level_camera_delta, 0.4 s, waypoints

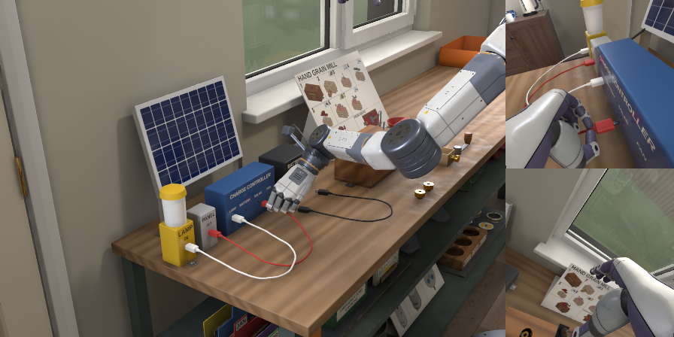R 289 240 1731, 0 100 0, -73 0 68, 96, tips 15 -12 123, 21 106 124, 4 106 125, -13 107 122, -28 104 102. L 26 714 1392, -38 90 22, 53 1 85, 0, tips 18 -36 107, 19 -53 109, 7 -44 66, -10 -42 58, -21 -41 53. Base. Camera 751, -2 39 92, 100 4 0

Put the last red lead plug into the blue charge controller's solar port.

R500500500t500500500 L495499503499500499500t500496498i501504498m500500500r500500500l500499499 B500500500
